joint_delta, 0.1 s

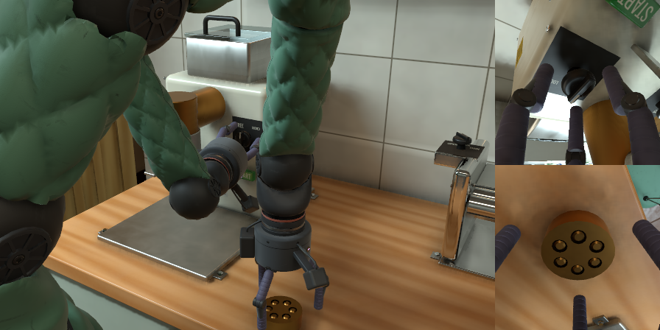R joints 8 27 31 103 -53 25 -49, 441 -210 27, 0 0 -100, -100 -1 0, 102. L joints -25 46 46 78 40 -88 34, 649 -2 200, 96 28 1, -13 48 -87, 52. Torso joints 341. Camera -137 -524 538, 78 50 -38, 54 -84 -1

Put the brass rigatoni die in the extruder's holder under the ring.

R505507520484468493533500 L510504493492490511494500
